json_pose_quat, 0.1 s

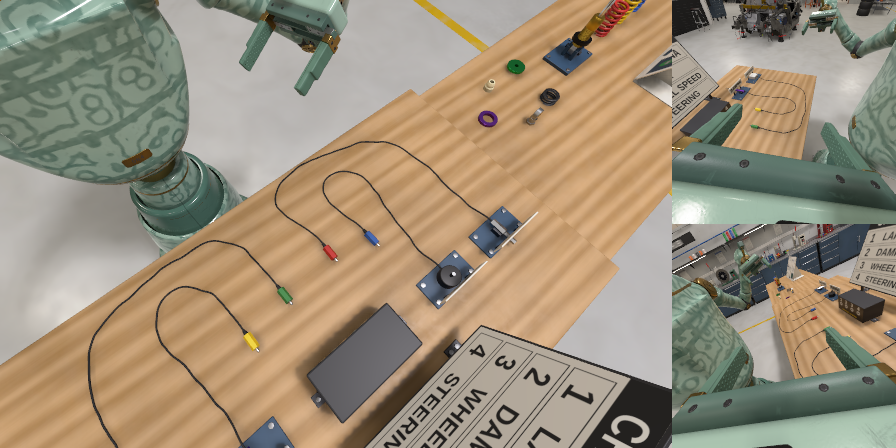R 380 -261 332, 6 97 -25, 98 -9 -15, 110. L 343 259 350, 32 -86 -40, -94 -24 -22, 110. Base. Camera 709 83 724, -28 26 -92, 60 80 4
{"right": {"position": [0.380, -0.261, 0.332], "rotation": [0.452, -0.615, -0.499, -0.412], "gripper": 0.110}, "left": {"position": [0.343, 0.259, 0.350], "rotation": [0.256, 0.622, -0.559, 0.485], "gripper": 0.110}, "base": [0.000, 0.000, 0.000]}

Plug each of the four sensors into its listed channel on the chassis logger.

{"right": {"position": [0.380, -0.260, 0.332]}, "left": {"position": [0.349, 0.268, 0.356], "rotation": [0.254, 0.637, -0.573, 0.448]}}
